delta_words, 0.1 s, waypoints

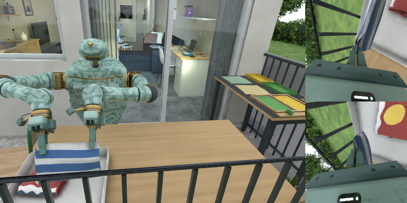R -378 474 536, 25 71 -66, -10 70 71, 4. L -208 461 561, 10 72 -69, -9 70 71, 5. Base. Camera 1461, 2 43 90, 100 -4 0

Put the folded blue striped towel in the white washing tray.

R right 1 down 3 near 15 tipaway 2 ccw 1 close 3 L down 3 near 16 tipaway 2 ccw 1 close 1 B500500500
